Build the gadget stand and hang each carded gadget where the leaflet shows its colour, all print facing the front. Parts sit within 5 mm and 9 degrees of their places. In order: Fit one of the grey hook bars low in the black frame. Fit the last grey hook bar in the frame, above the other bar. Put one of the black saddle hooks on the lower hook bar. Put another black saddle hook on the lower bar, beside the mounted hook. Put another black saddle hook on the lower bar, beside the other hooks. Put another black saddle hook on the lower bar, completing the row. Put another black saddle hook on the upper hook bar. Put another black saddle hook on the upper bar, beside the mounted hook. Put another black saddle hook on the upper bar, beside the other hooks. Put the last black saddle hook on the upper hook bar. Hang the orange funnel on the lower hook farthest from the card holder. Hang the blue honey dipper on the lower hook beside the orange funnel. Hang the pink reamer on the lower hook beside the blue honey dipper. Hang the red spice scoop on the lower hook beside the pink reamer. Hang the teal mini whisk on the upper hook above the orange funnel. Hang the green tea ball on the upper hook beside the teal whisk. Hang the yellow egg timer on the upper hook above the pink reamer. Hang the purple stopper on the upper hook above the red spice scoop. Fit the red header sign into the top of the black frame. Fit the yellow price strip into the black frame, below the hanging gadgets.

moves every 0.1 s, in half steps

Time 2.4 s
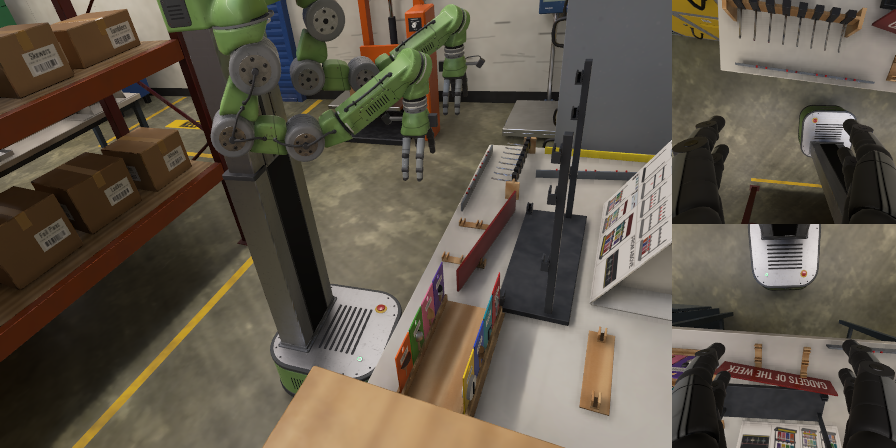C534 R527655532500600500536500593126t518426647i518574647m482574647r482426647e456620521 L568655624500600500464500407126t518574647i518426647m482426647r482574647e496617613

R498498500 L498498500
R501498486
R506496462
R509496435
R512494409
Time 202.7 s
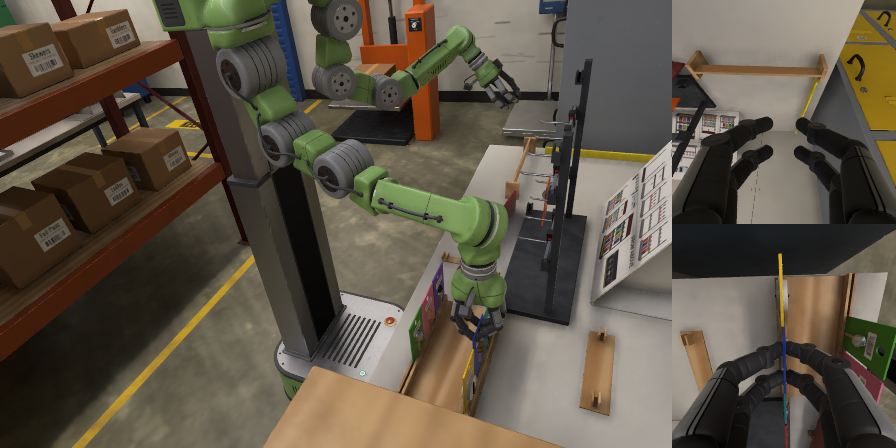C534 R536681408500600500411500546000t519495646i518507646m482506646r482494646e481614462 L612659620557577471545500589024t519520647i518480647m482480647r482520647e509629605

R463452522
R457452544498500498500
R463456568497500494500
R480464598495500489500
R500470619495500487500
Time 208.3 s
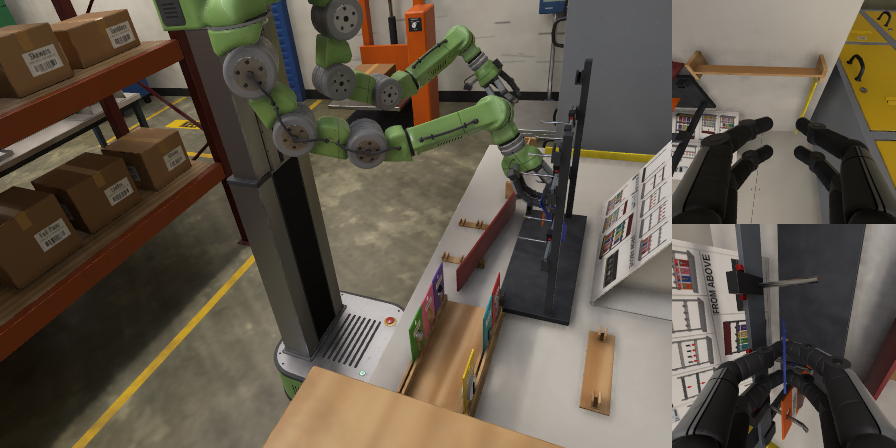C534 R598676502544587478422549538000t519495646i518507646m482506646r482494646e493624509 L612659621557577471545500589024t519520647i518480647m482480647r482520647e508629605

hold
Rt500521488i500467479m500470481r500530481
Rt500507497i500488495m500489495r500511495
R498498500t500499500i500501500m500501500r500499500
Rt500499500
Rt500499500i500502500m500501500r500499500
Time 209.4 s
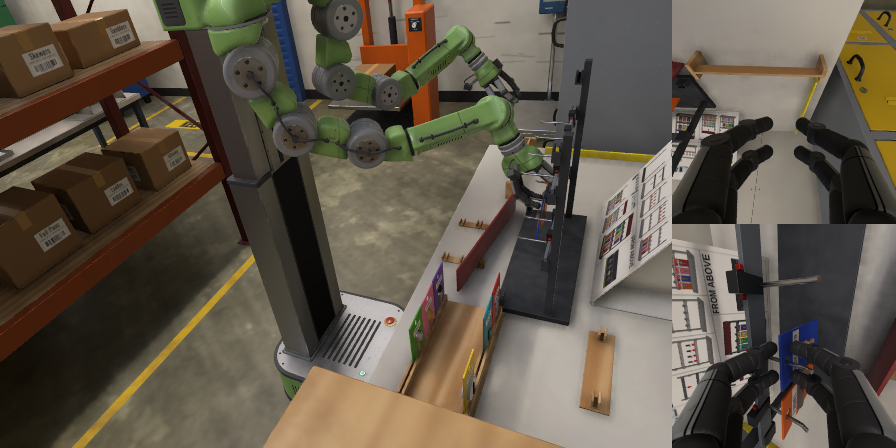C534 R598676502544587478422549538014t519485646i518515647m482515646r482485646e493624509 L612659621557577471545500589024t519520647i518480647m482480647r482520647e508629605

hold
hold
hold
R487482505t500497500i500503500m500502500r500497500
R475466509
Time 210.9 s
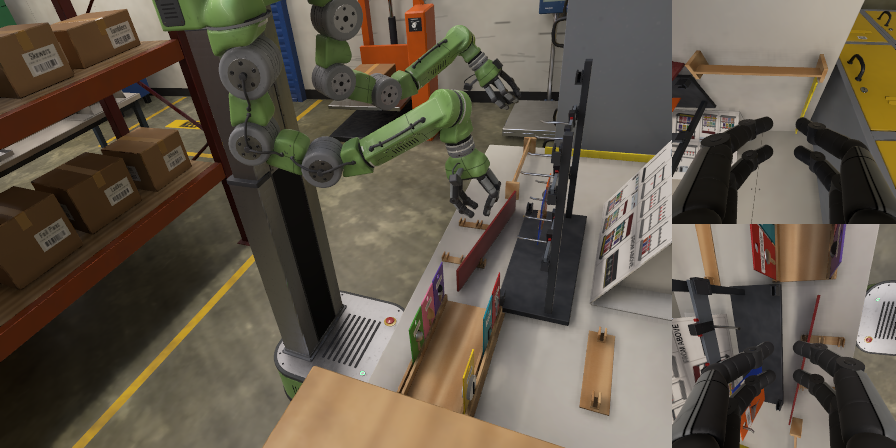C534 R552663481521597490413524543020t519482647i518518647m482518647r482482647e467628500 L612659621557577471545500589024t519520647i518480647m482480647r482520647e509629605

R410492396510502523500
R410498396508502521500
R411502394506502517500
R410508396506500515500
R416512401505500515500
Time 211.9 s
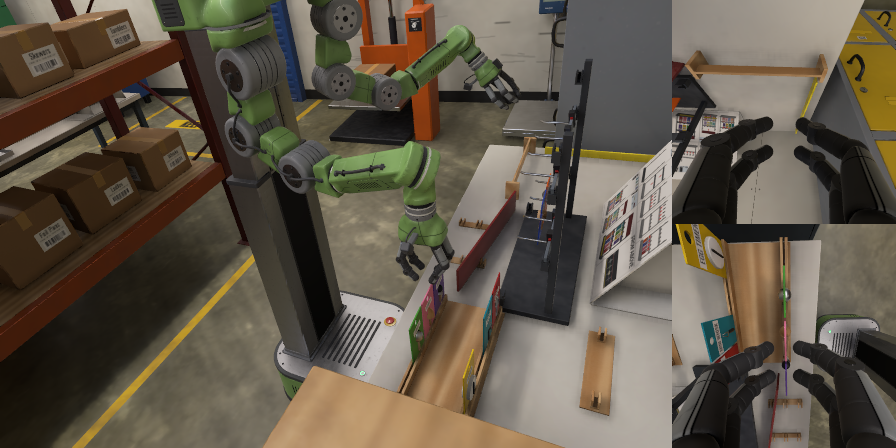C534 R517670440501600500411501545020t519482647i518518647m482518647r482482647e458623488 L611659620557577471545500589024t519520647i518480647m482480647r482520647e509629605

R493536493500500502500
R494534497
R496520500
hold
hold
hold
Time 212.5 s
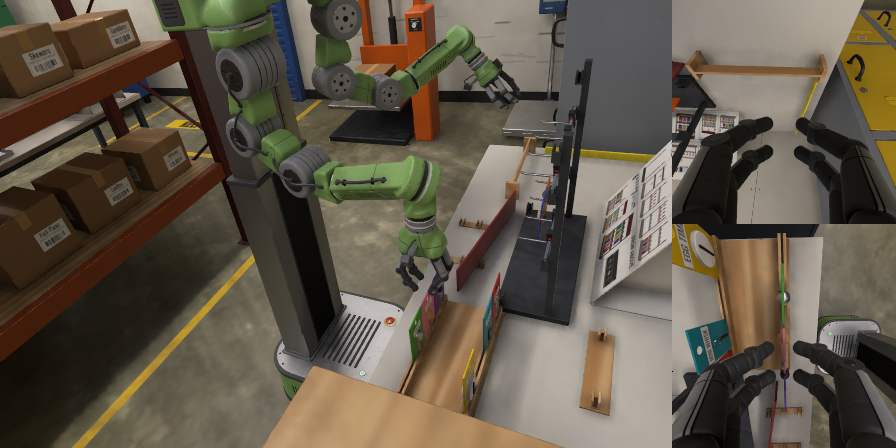C534 R516676439500600500411500545020t519482647i518518647m482518647r482482647e458626488 L611659621557577471545500589024t519520647i518480647m482480647r482520647e509629605

hold
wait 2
R498514500
R498530502
R498534502500502498500
R498530500
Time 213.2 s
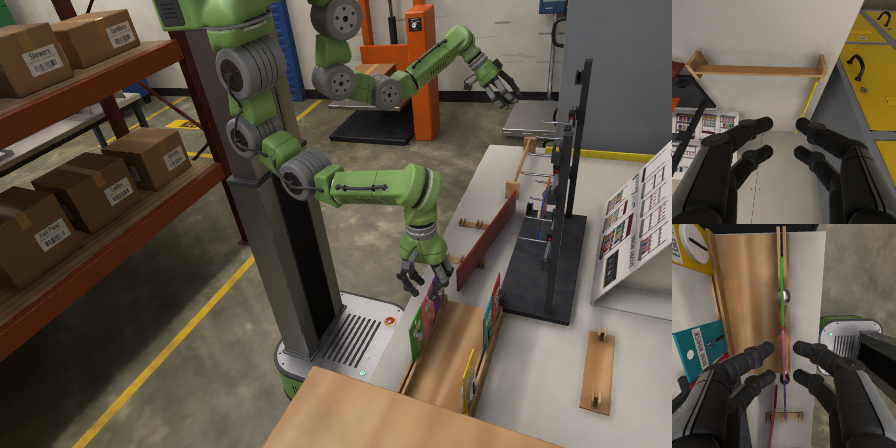C534 R516681439500600500411500545020t519482647i518518647m482518647r482482647e457628489 L611659621557577471545500589024t519520647i518480647m482480647r482520647e509629605

R498526500
R498522500
R498512500
hold
hold
hold
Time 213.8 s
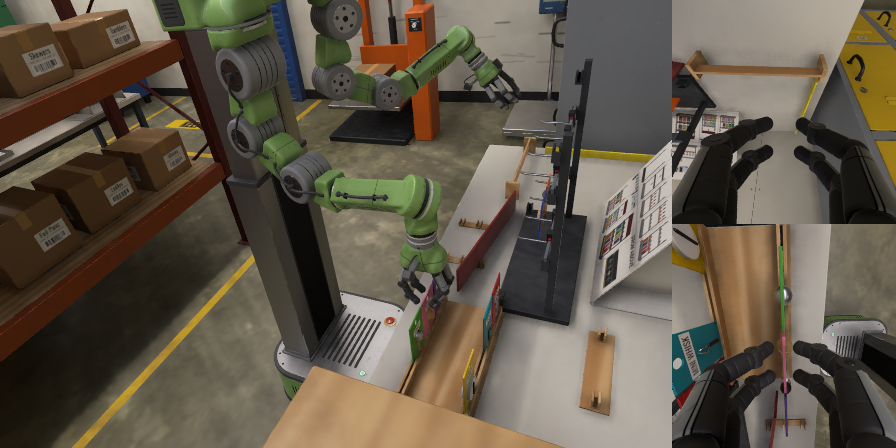C534 R516686439501600500411500546020t519482647i518518647m482518647r482482647e457630489 L611659621557577471545500589024t519520647i518480647m482480647r482520647e509629605

Rt500506500i500495500m500495500r500505500
hold
Rt500506500i500495500m500495500r500505500
Rt500506500i500495500m500495500r500505500
Rt500506500i500495500m500495500r500505500
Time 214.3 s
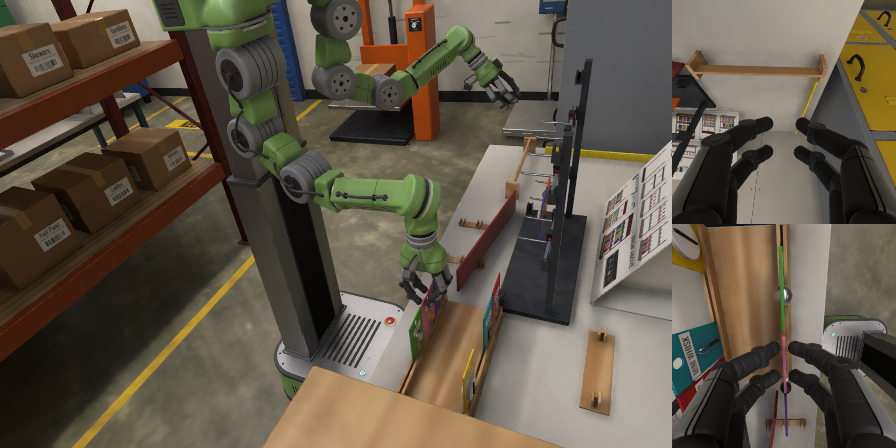C534 R516686439501600500411500546006t519490647i518512647m482512647r482488647e457630489 L612659621557577471545500589024t519520647i518480647m482480647r482520647e509629605

Rt500506500i500495500m500495500r500505500
Rt500505500i500495500m500495500r500505500
Rt500501500i500499500m500495500r500505500
Rt500507496i500491496m500491496r500508496
Rt500518489i500474485m500475485r500523486
Rt500528482i500462473m500463473r500536474
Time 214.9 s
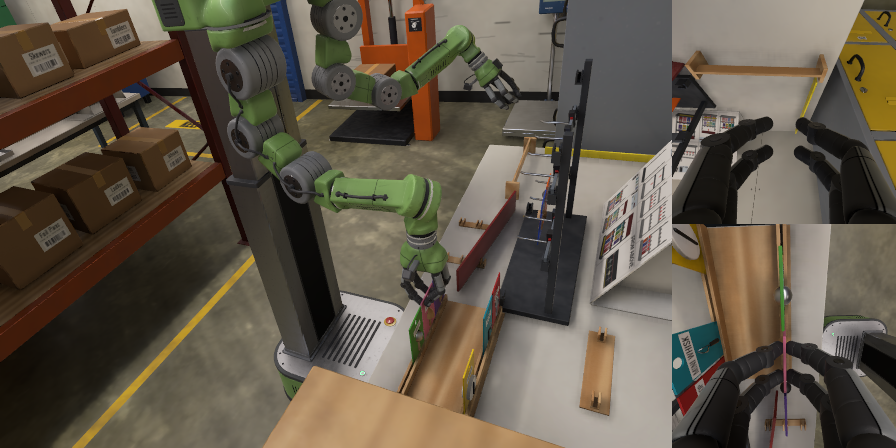C534 R516686439501600500411500546000t519494646i518508646m482508647r482494646e457630489 L611659621557577471545500589024t519520647i518480647m482480647r482520647e509629605

Rt500530480i500460470m500461470r500538471
Ri500461471r500537472
hold
Rt500528481
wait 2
R498478500500500500500
R500458498
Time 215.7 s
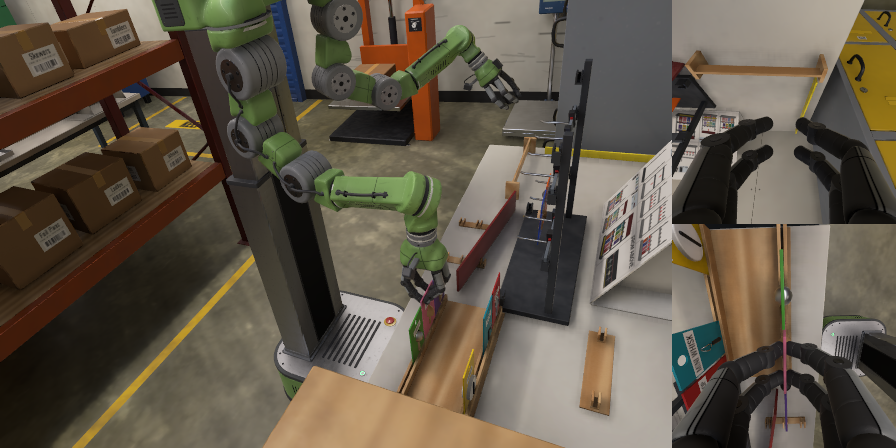C534 R516683439501600500411501545000t519495646i518507646m482507646r482495645e457630489 L612659620557577471545500589024t519520647i518480647m482480647r482520647e509629605

R517450492
R536450486
R555456498498500498500
R566468521497500494500
R570482558495500489500
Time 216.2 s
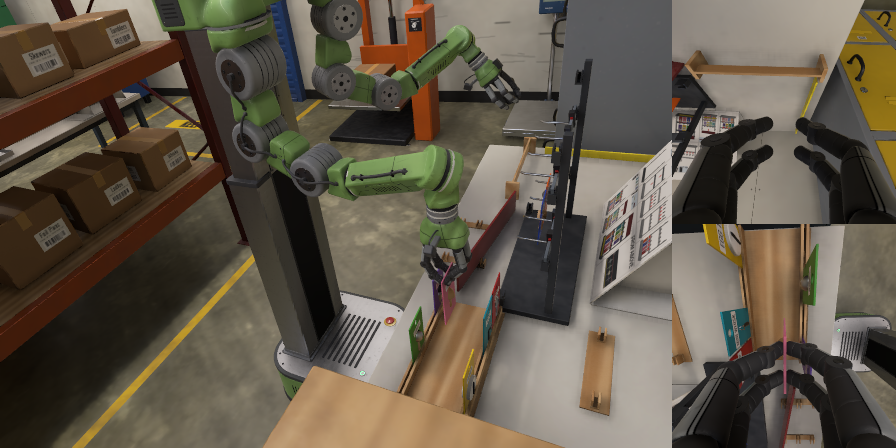C534 R530672441503600498411504546000t519495646i518507646m482507646r482494645e465625485 L612659620557577471545500589024t519520647i518480647m482480647r482520647e509629605

R573490590494500485500
R569494608494500485500
R566496616494500485500
R566498616495500487500
R567500614495500487500
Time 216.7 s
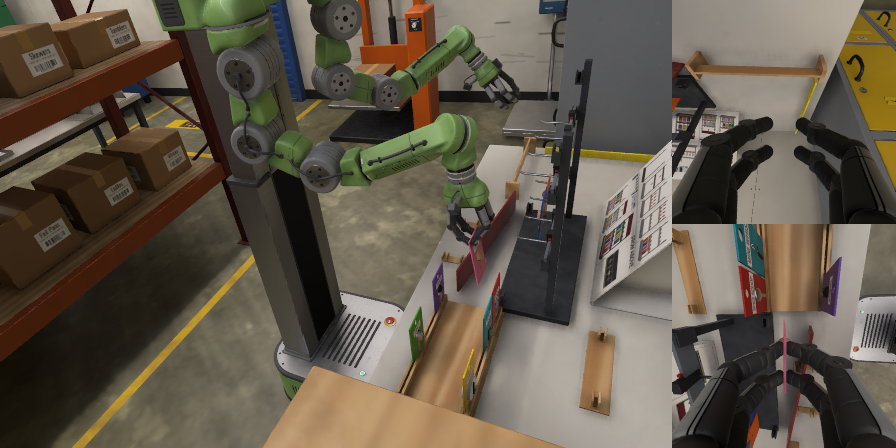C534 R550671470515599492412517545000t519495646i518507646m482507646r482494645e468629495 L611659621557577471545500589024t519520647i518480647m482480647r482520647e509629605

R570500604495500485500
R573500594494498483500
R569500574495498485500
R559502550497500488500
R550504525497500490500
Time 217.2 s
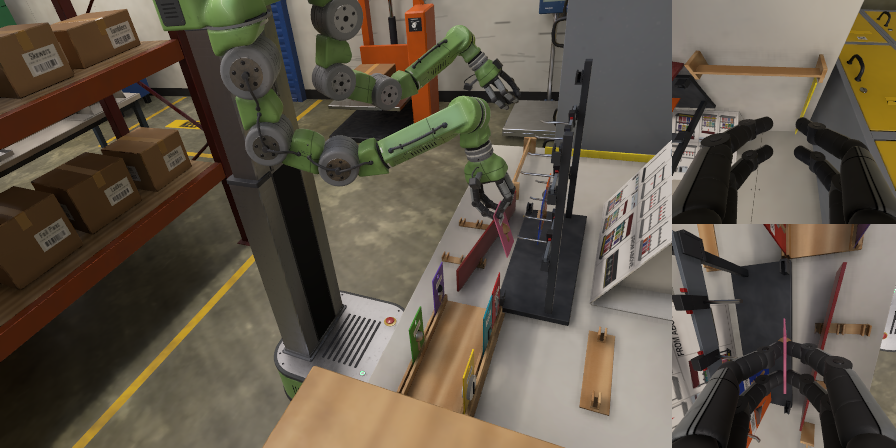C534 R568672491525596487415529543000t519495646i518507646m482507646r482494645e476630502 L612659621557577471545500589024t519520647i518480647m482480647r482520647e509629605

R540504504
R533504491
R528504487500500496500
R517502490
hold
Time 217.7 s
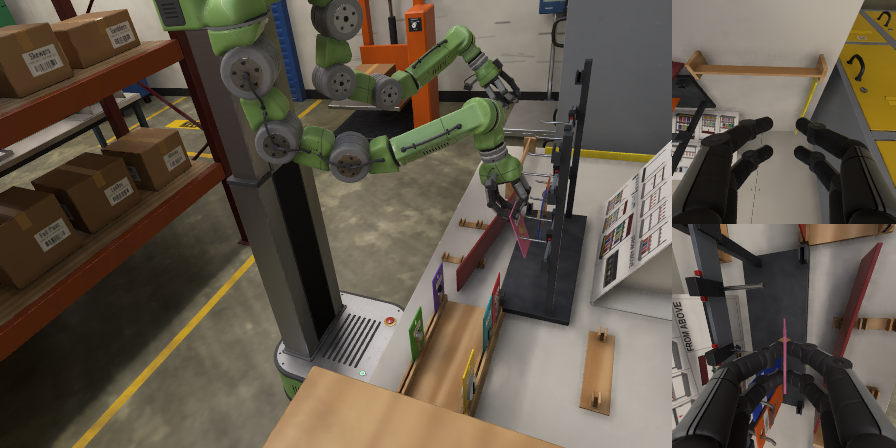C534 R576674489528595486415531543000t519495646i518507646m482507646r482494645e483628502 L612659621557577471545500589024t519520647i518480647m482480647r482520647e509629605

hold
hold
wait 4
Rr500536473
hold
hold
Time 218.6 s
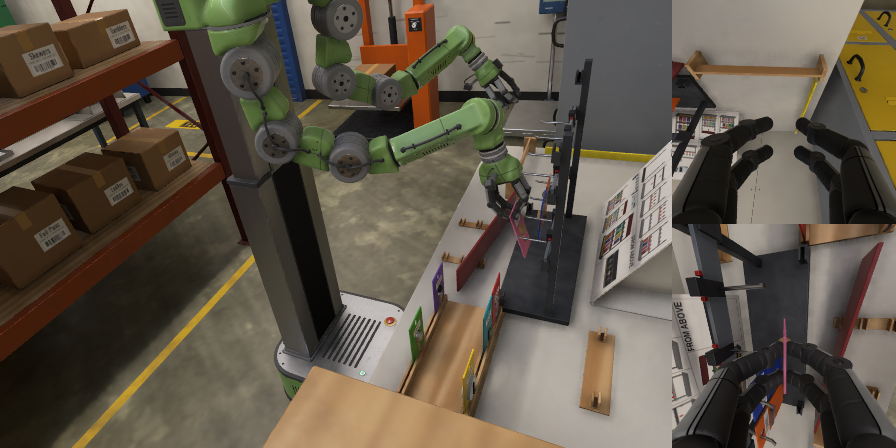C534 R576674489528595486415531543000t519495646i518507646m482507646r482494645e483628502 L612659621557577471545500589024t519520647i518480647m482480647r482520647e509629605

R505498494500498500500
R511500489498496502500
R515500488
R517500490
R517502490497500494500
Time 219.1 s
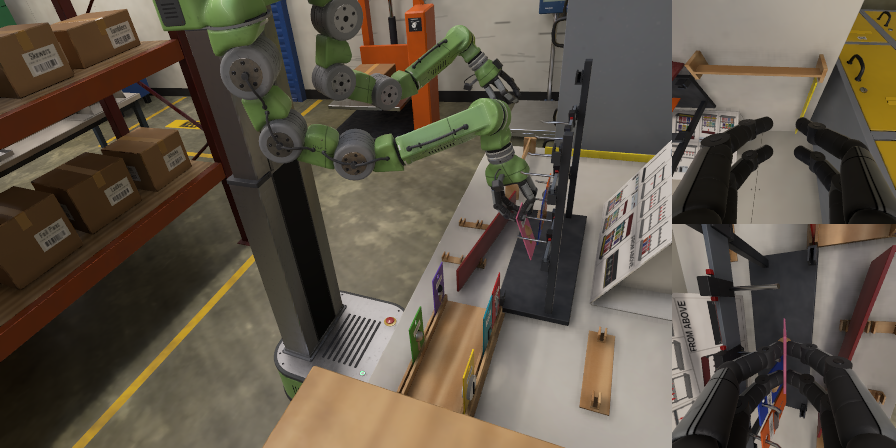C534 R580674487527595486414531541000t519495646i518507646m482507646r482494645e486626501 L612659621557577471545500589024t519520647i518480647m482480647r482520647e509629605

R517506488494500485500
R521504488490500479500
R521504488488500477500
R519504488492500481500
R517506490495500487500
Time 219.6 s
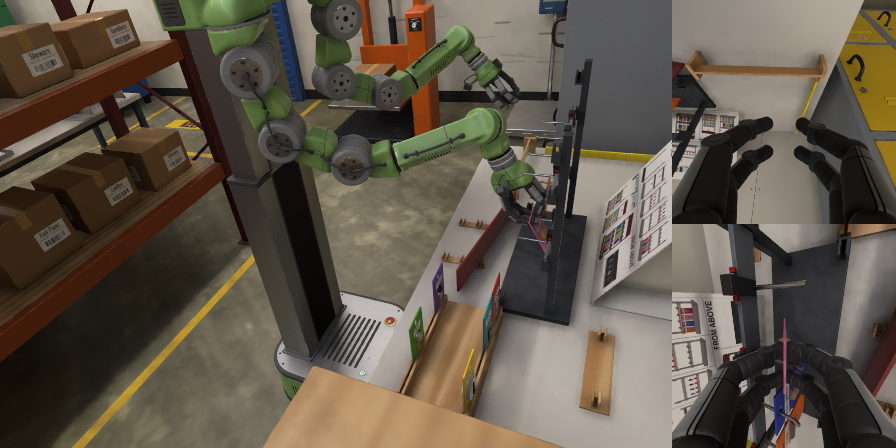C534 R586676484541588478420547538000t519495646i518507646m482507646r482494645e484630502 L611659621557577471545500589024t519520647i518480647m482480647r482520647e508629605

R511500493497498492500
hold
hold
hold
Rt500515492i500477488m500478488r500520489
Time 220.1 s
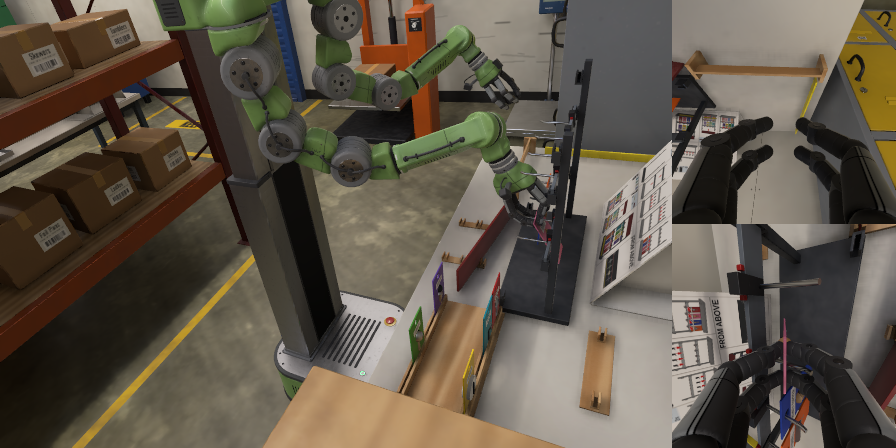C534 R588676483545587478422550537000t519495646i518507646m482507646r482494645e483631502 L612659621557577471545500589024t519520647i518480647m482480647r482520647e509629605

Rt500499500i500499500m500499500r500501500
Ri500501500m500501500r500499500
Rt500499500i500501500m500501500r500499500
Rt500499499i500502499m500501499r500499499
Rt500498499i500502499m500502499r500498499
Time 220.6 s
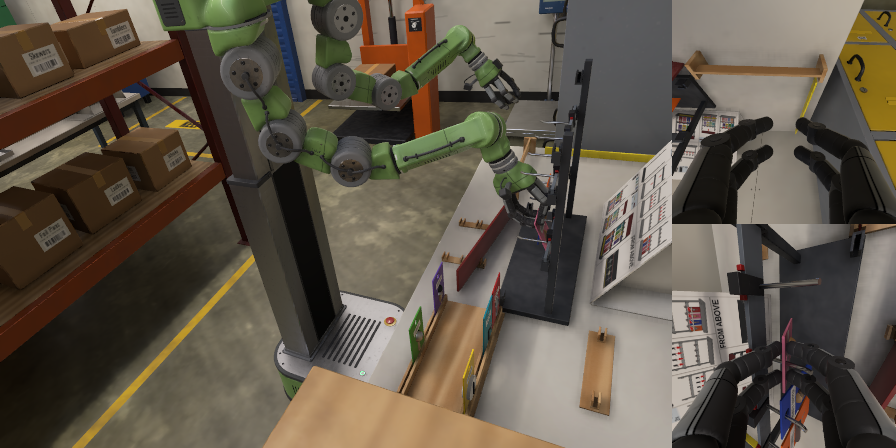C534 R588676483545587478422550537002t519492646i518510646m482509646r482491646e483631502 L612659621557577471545500589024t519520647i518480647m482480647r482520647e509629605

Rt500493500i500506500m500506500r500494500
Rm500507500r500493500
Rm500504501r500495501
Ri500501501r500498501
hold
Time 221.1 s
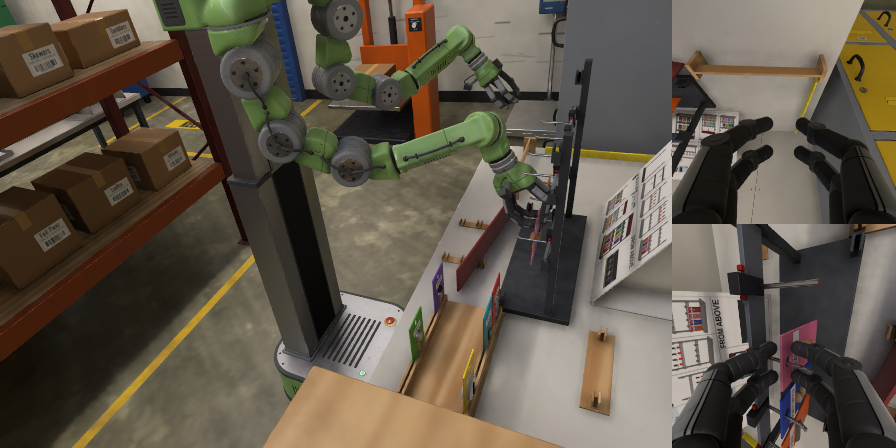C534 R588676483545587478422550537014t519485646i518516646m482515646r482485646e483631502 L612659621557577471545500589024t519520647i518480647m482480647r482520647e509629605

hold
hold
hold
R487482505t500497500i500503499m500503500r500497500
R475466511
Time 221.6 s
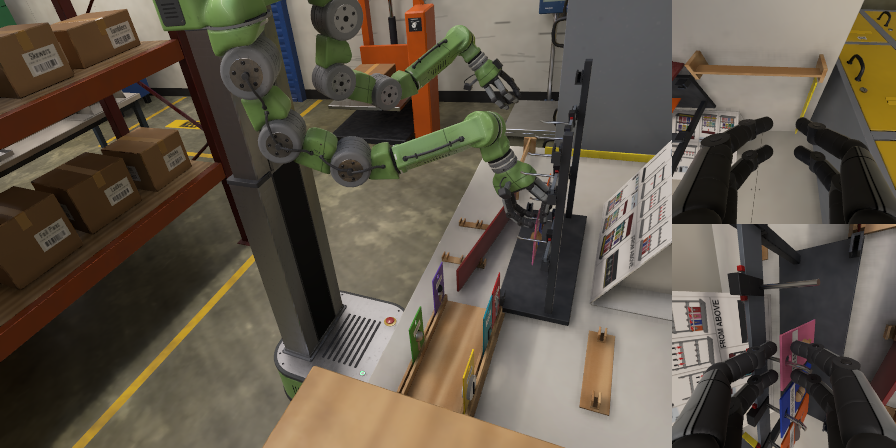C534 R587675483545587478422550537015t519485646i518515647m482515647r482485647e483631502 L612659621557577471545500589024t519520647i518480647m482480647r482520647e509629605

R454464521
R433472527i500501500
R420480514502502504500
R415486489505502511500
R417492449508502517500
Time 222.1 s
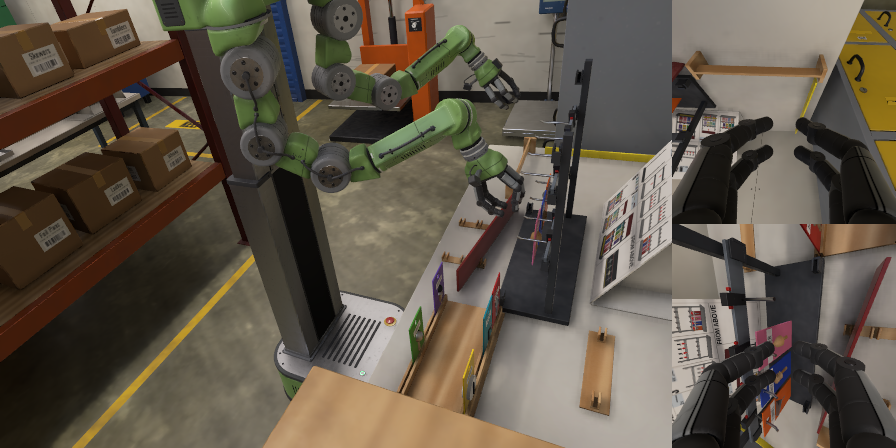C534 R570668487542588478421548538020t519482646i518518646m482518647r482482647e469634503 L611659621557577471545500589024t519520647i518480647m482480647r482520647e509629605

R422498415512500523500
R439496391513502528500
R458492379515502532500
R477492377517502534500
R486496380516502536500e576428428 Le500502500
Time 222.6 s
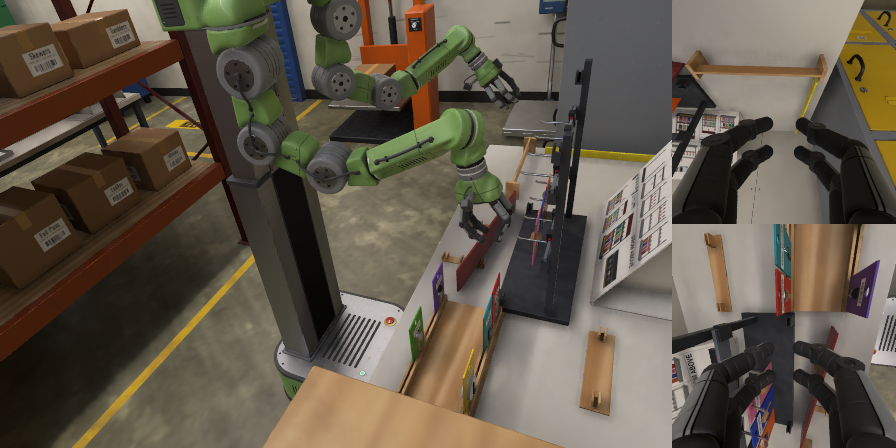C534 R555667459519598491412521543020t519482646i518518646m482518647r482482647e474627491 L611659621557577471545500589024t519520647i518480647m482480647r482520647e509629605

R491502398515502530500
R492510425510502521500
R493524455505502515500
R494530477501500506500
R495534491500500502500
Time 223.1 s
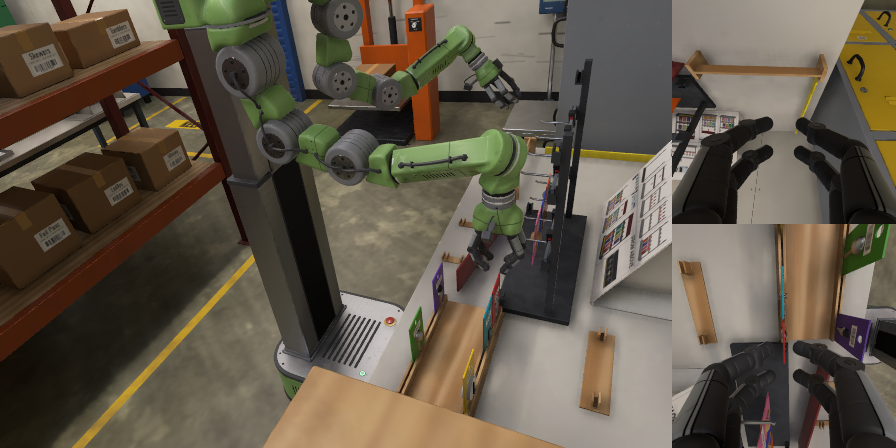C534 R554672442500600500411500545020t519482646i518518646m482518647r482482647e486617479 L612659620557577471545500589024t519520647i518480647m482480647r482520647e509629605

R496532498
R498520500
hold
hold
hold
hold
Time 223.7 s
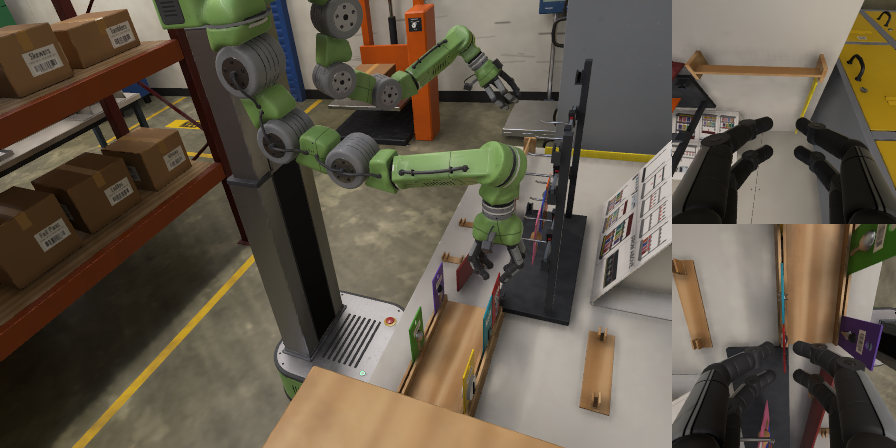C534 R553676441500600499411500545020t519482646i518518646m482518647r482482647e486619479 L612659621557577471545500589024t519520647i518480647m482480647r482520647e509629605

hold
hold
R496516500
R496530500502500500500
R498534500
R500528500
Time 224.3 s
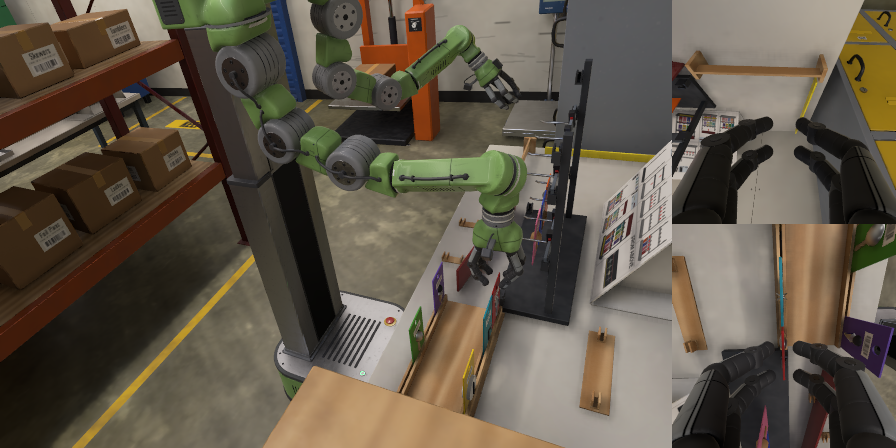C534 R553681441500600500411499545020t519482646i518518646m482518647r482482647e486620478 L612659621557577471545500589024t519520647i518480647m482480647r482520647e509629605

R498526502
R496522502
R496512500
hold
hold
Rt500502500i500498500m500497500r500503500
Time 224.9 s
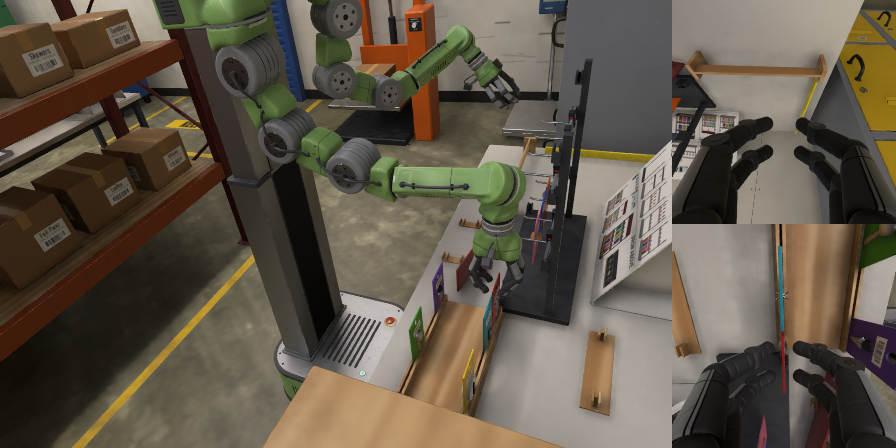C534 R553686441500600500411500545019t519482646i518518646m482518647r482482647e486622479 L611659621557577471545500589024t519520647i518480647m482480647r482520647e509629605

Rt500505500i500496500m500495500r500505500
Ri500496500m500495500r500505500
Rt500505500i500496500m500495500r500505500
Rt500505500i500496500m500495500r500506500
Rt500505500i500496500m500495500r500505500
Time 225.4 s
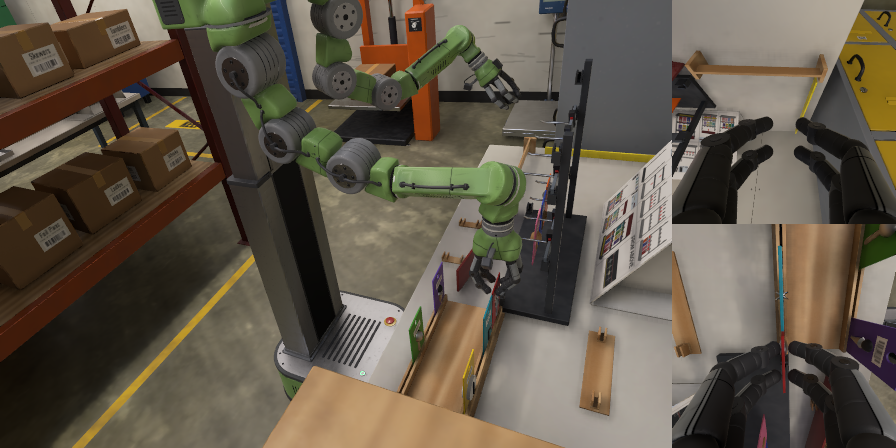C534 R553686441500600500411500545006t519490646i518512646m482511647r482489647e486622479 L612659621557577471545500589024t519520647i518480647m482480647r482520647e509629605

Rt500505500i500496500m500495500r500506500
Rt500505500i500496500m500494500r500506500
Ri500496500m500499500
Rt500501500i500499500m500497499r500503499
Rt500511494i500483492m500481490r500518490
Rt500522486i500468480m500465478r500532478
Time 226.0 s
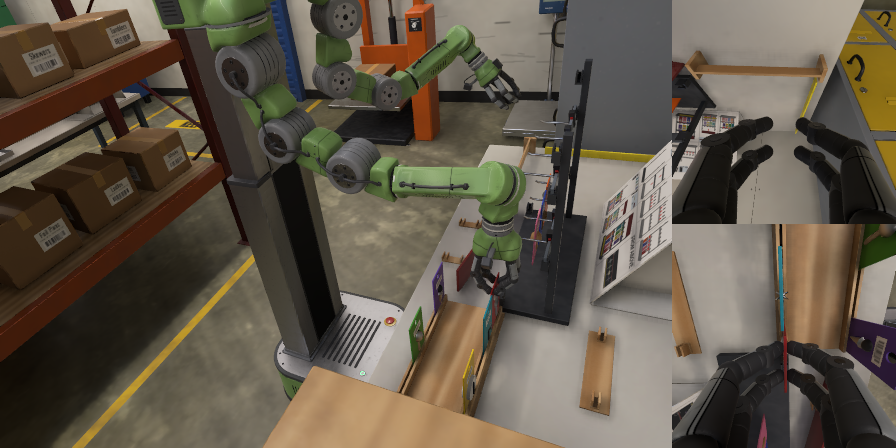C534 R553686441500600500411500545000t519494647i518509647m482508647r482494647e486622479 L611659621557577471545500589024t519520647i518480647m482480647r482520647e509629605

Rt500529480i500460470m500457467r500541468
Rm500458468r500540469
Rt500527482r500539470
Rm500459469
hold
R498494500
R498480500
R494462501
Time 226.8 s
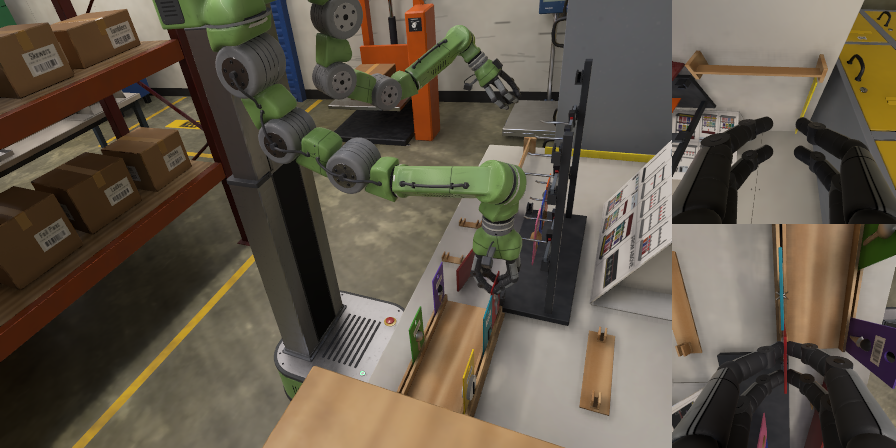C534 R553685441500600500411500545000t519496646i518508646m482507646r482495646e486621479 L612659621557577471545500589024t519520647i518480647m482480647r482520647e509629605

R481454508
R466450519
R458450540500500498500
R460450560497500494500
R480456580495500489500
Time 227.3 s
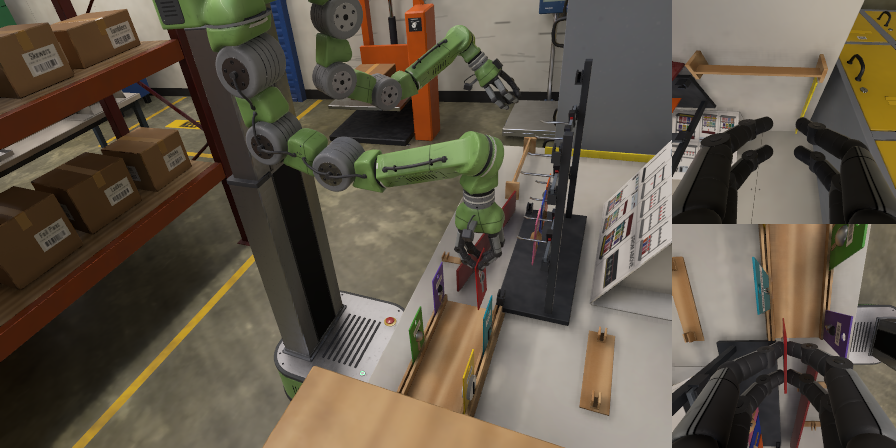C534 R546672450503600498411504545000t519496646i518508646m482507646r482495646e476623485 L611659620557577471545500589024t519520647i518480647m482480647r482520647e509629605

R508468593492500485500
R537492592490500479500
R554512582489500475500
R554522558490500477500
R547522531492498481500
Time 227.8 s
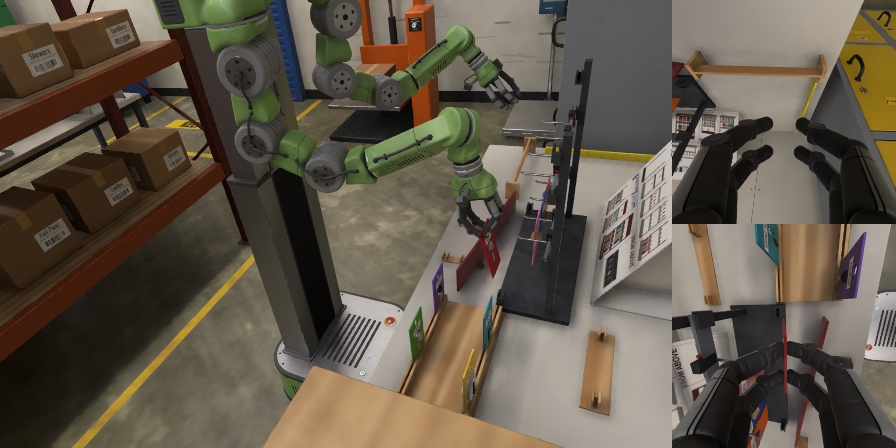C534 R556670471522597488414524544000t519496646i518508646m482507646r482495646e470630496 L612659621557577471545500589024t519520647i518480647m482480647r482520647e509629605

R539518510495498487500
R534510498497500492500
R531508489
R526506487
R515502492
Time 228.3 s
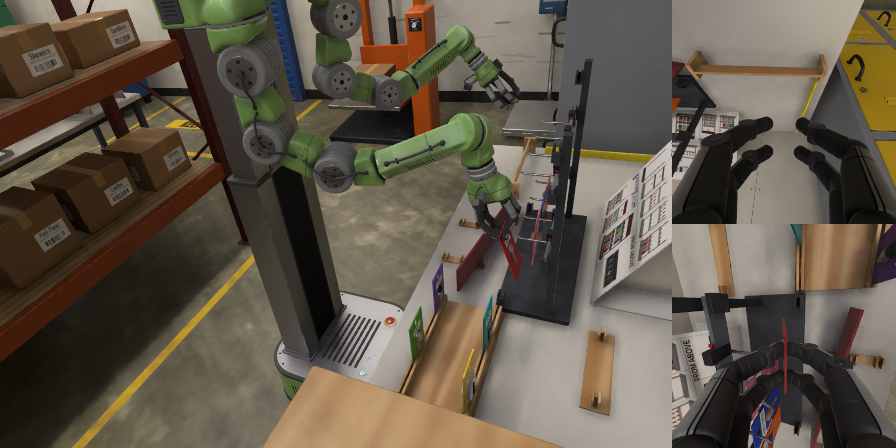C534 R566674471527595486415531543000t519496646i518508646m482507646r482495646e475631496 L612659621557577471545500589024t519520647i518480647m482480647r482520647e509629605

hold
hold
R496496498500500498500
hold
hold
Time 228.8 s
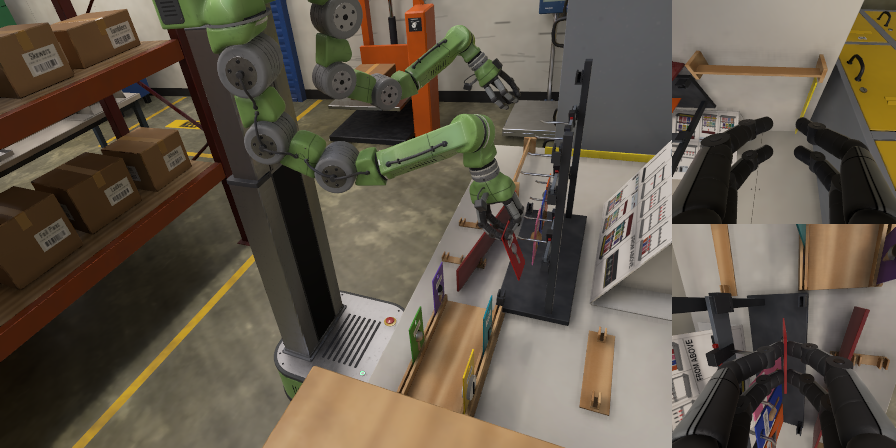C534 R567673470528595486415531543000t519496646i518508646m482507646r482495646e476630496 L611659621557577471545500589024t519520647i518480647m482480647r482520647e509629605

R498500500
hold
hold
hold
R502498496500498502500
R511500493502498502500
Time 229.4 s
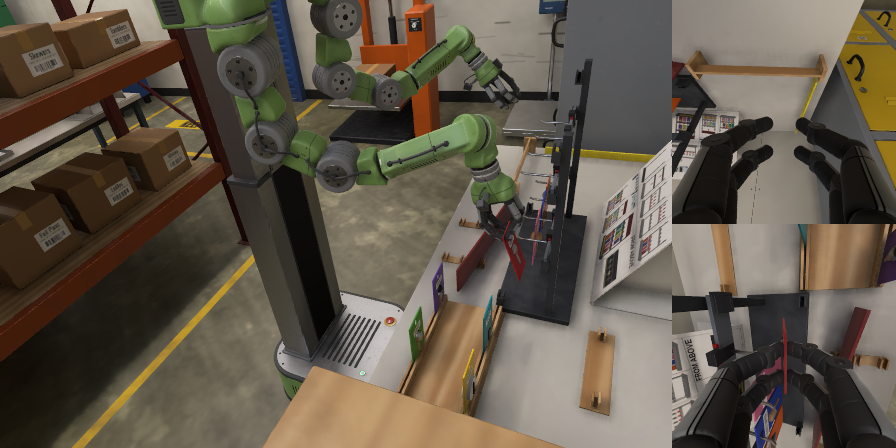C534 R568674470527595486415531542000t519496646i518508646m482507646r482495646e476630496 L611659621557577471545500589024t519520647i518480647m482480647r482520647e509629605

R515500492502498502500
R513502491
R513500491
R513502491498500496500
R515504490495500489500
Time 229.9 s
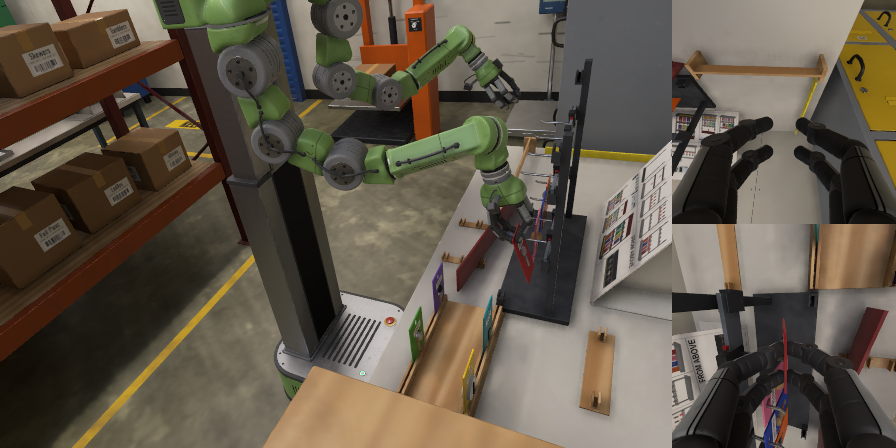C534 R572675468528595486415531542000t519496646i518508646m482507646r482495646e481628494 L612659621557577471545500589024t519520647i518480647m482480647r482520647e509629605

R517504490492500483500
R517504490490500479500
R519502490490500479500
R517504490492500485500
R513504491495500489500
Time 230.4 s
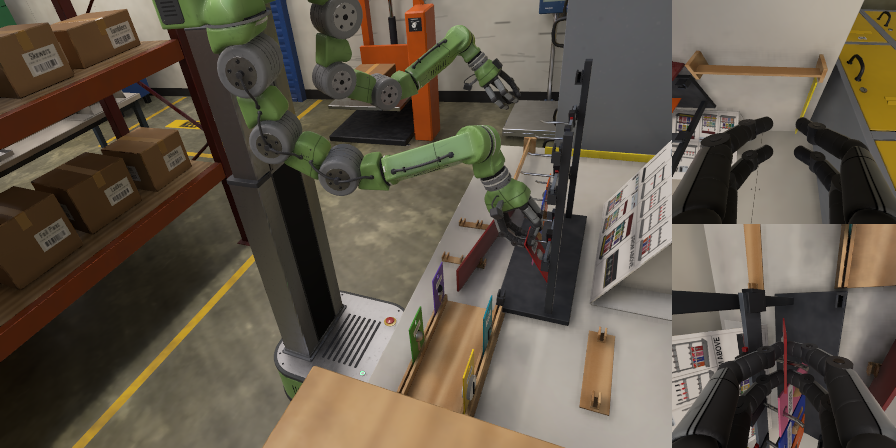C534 R578676465542588479420547538000t519496646i518508646m482507646r482495646e478632495 L611659621557577471545500589024t519520647i518480647m482480647r482520647e509629605

R507502495
hold
hold
hold
Rt500514492i500478488m500476487r500522488
Rt500501500i500499500m500499500r500501500
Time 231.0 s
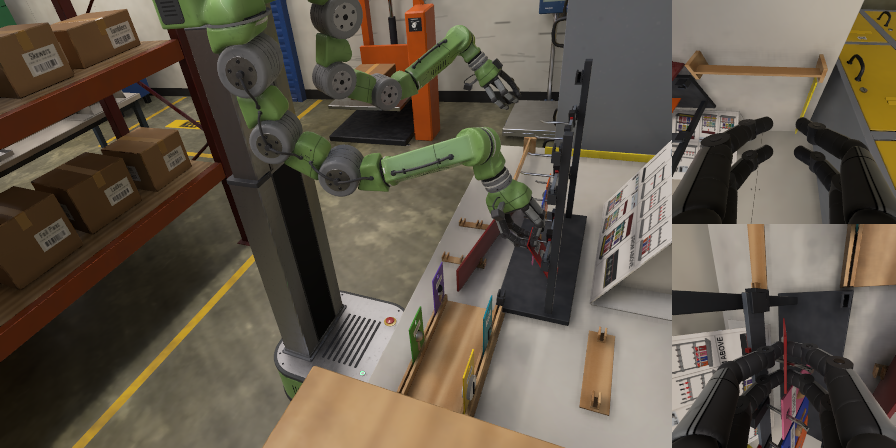C534 R579676464543588478421548538000t519495646i518508646m482507647r482494646e477633495 L612659621557577471545500589024t519520647i518480647m482480647r482520647e509629605

Rt500499500i500501500m500501500r500499500
Rt500499500i500501500m500501500r500499500
R498500498t500499499i500501499m500501499r500499499
Rt500498499i500502499m500502499r500499499
Rt500493499i500507500m500507499r500493499
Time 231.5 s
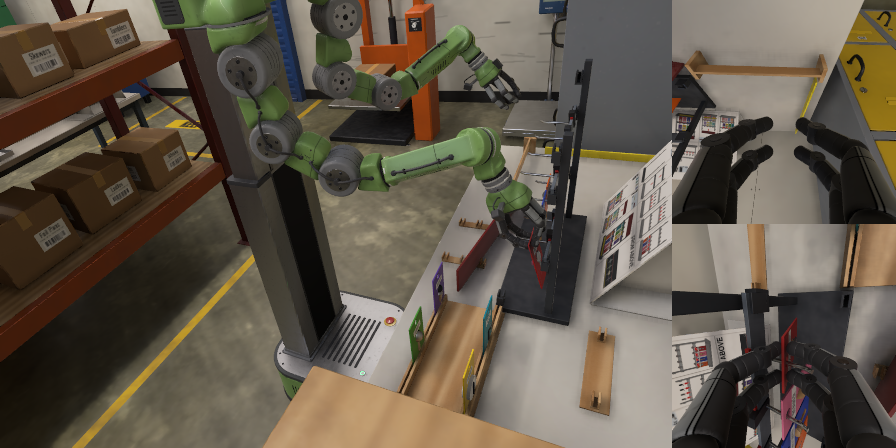C534 R579676464543588478421548538003t519492646i518511645m482510646r482491646e477633495 L612659621557577471545500589024t519520647i518480647m482480647r482520647e509629605

Rt500492501i500508501m500507500r500492500
Rt500495501i500505501m500504500r500494500
Rt500498501i500500501
hold
hold
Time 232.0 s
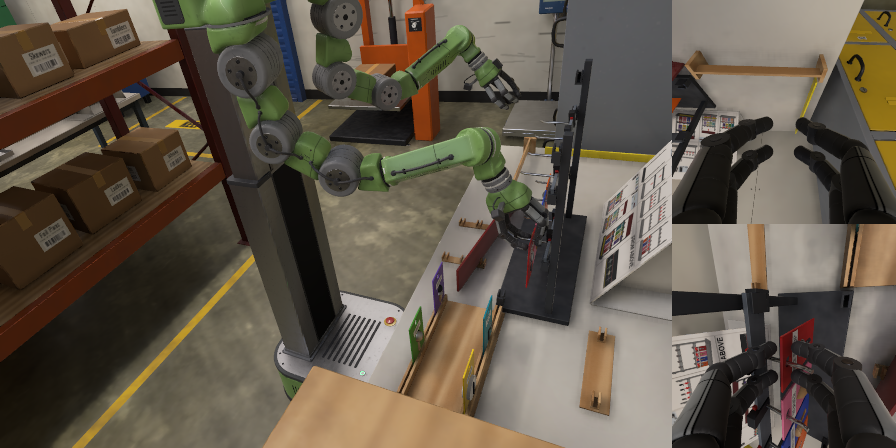C534 R579676464543588478421548538015t519485647i518516647m482515646r482485646e477633495 L612659621557577471545500589024t519520647i518480647m482480647r482520647e509629605

hold
R488482503t500497500i500502500m500503500r500497500
R475466509i500503500
R454466521
R437472526
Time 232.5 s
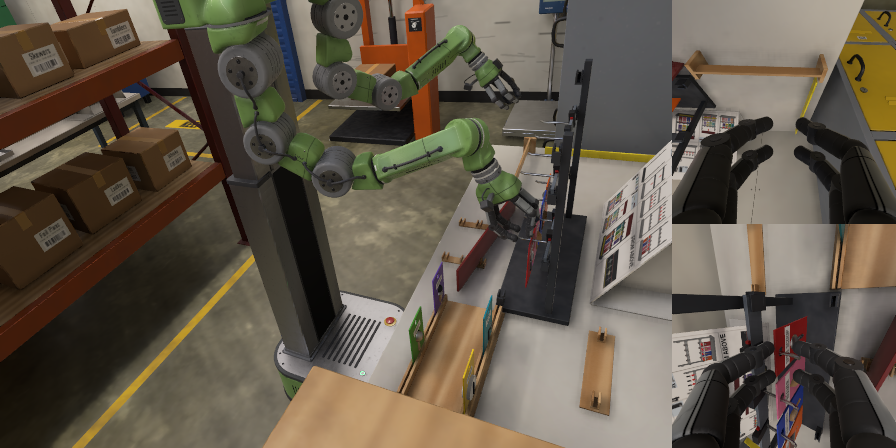C534 R572670468544587478421549538020t519482647i518518647m482518646r482482646e473634497 L612659621557577471545500589024t519520647i518480647m482480647r482520647e509629605

R424474516503500506500
R418476495507500513500
R423478452512500523500
R433480411515502534500
R448484384516502536500
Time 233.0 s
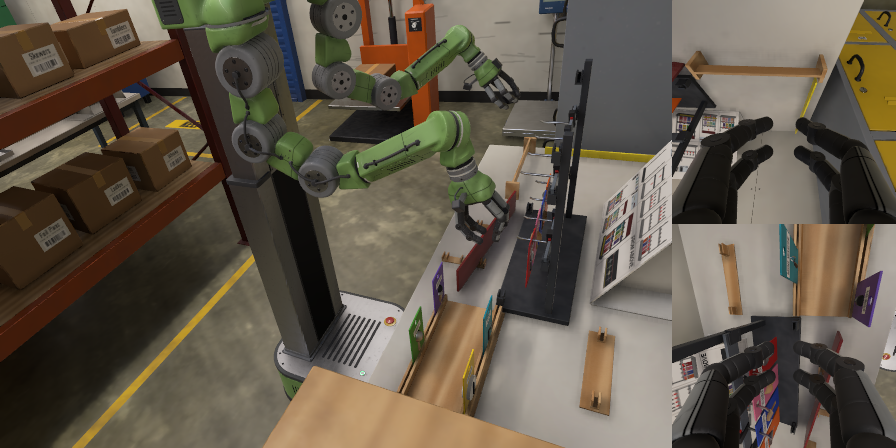C534 R552665457527595486414530542020t519482647i518518647m482518646r482482646e467631494 L611659621557577471545500589024t519520647i518480647m482480647r482520647e509629605

R461492373517502532500
R471500374515502530500
R476506387513502528500
R481514412508502521500
R488522438505500515500
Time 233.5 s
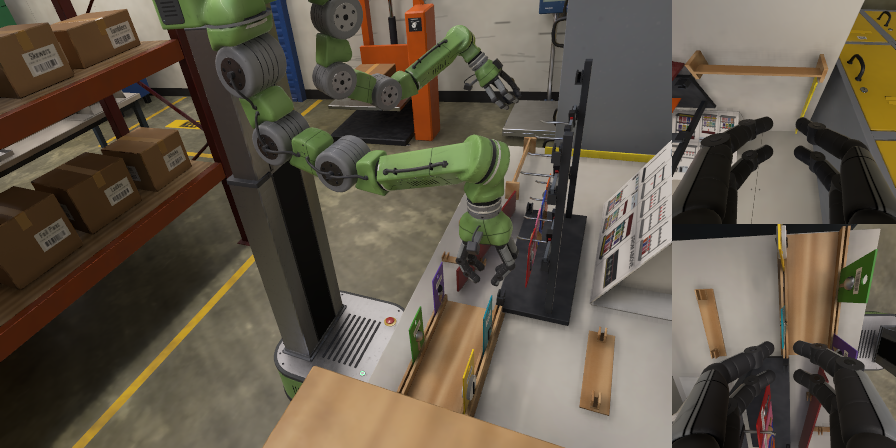C534 R546667428503600499411503545020t519482647i518518647m482518646r482482646e481618475 L612659620557577471545500589024t519520647i518480647m482480647r482520647e509629605

R494528465503500508500
R496532481502500504500
R497536494
R496532498
R496520502
